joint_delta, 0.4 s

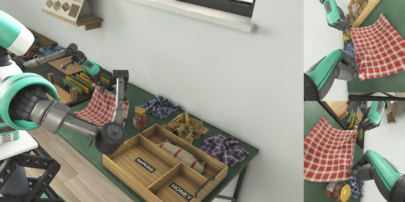R joints 57 46 -45 109 67 -68 -33, 540 -115 161, 35 -10 -93, 27 96 0, 0, tips 14 39 125, 16 53 126, 7 45 63, -10 43 56, -22 42 51. L joints 54 43 -41 109 64 -72 -34, 537 112 161, 35 11 -93, -27 96 1, 0, tips 15 -36 125, 18 -50 125, 6 -45 63, -10 -43 56, -22 -42 51. Torso joints 238. Base. Camera -244 -1051 888, 62 58 -52, 70 -71 5

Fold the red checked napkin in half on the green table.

R502461481425461538471500t503520492i504480492m500500500r500500500l501500500 L502466481426463542470500t501479492i502518492m500500500r499501500l500500500 B500500500
